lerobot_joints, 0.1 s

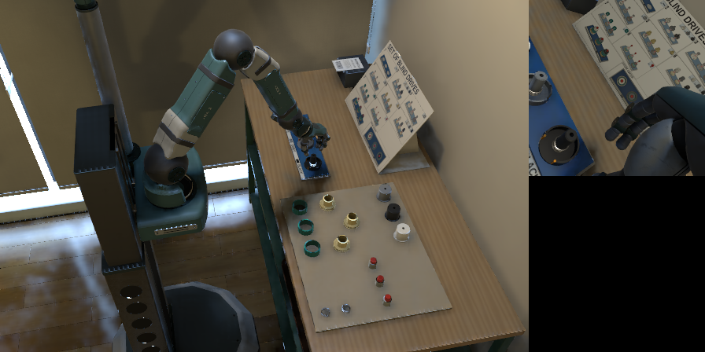R joints -25 35 120 -13 0, 528 231 141, 0 0 -100, 91 41 0, 38, tips 15 21 125, 24 73 126, 6 74 125. Torso joints 677. Base. Camera 120 -1072 1434, 13 68 -72, 98 -20 -1
{"j1.pos": -24.6, "j2.pos": 35.2, "j3.pos": 120.2, "j4.pos": -12.6, "j5.pos": 0.4, "grip.pos": 39, "thumb_x.pos": 15.3, "thumb_y.pos": 20.7, "thumb_z.pos": 124.5, "index_x.pos": 23.8, "index_y.pos": 72.9, "index_z.pos": 125.8, "middle_x.pos": 6.2, "middle_y.pos": 73.6, "middle_z.pos": 125.1, "t1.pos": 676.8, "forward.pos": 0.0, "left.pos": 0.0, "turn_left.pos": 0.0}

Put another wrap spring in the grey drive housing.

{"j1.pos": -18.4, "j2.pos": 32.9, "j3.pos": 125.5, "j4.pos": -15.5, "j5.pos": 0.2, "grip.pos": 39, "thumb_x.pos": 15.3, "thumb_y.pos": 20.8, "thumb_z.pos": 124.5, "index_x.pos": 23.8, "index_y.pos": 72.8, "index_z.pos": 125.8, "middle_x.pos": 6.2, "middle_y.pos": 73.7, "middle_z.pos": 125.0, "t1.pos": 676.8, "forward.pos": 0.0, "left.pos": 0.0, "turn_left.pos": 0.0}
